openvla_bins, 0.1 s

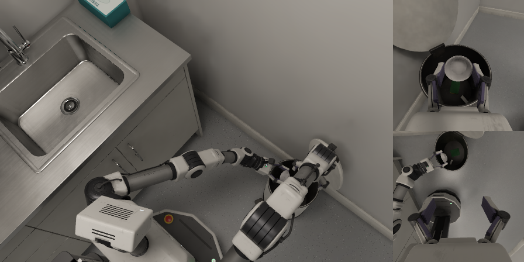R 401 166 1258, 10 39 91, 74 58 -34, 96. L 413 212 1657, 89 44 15, -37 87 -33, 58. Camera 2064, -11 -39 -91

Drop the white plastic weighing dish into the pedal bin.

129 131 135 128 128 128 255 129 131 135 128 128 128 149
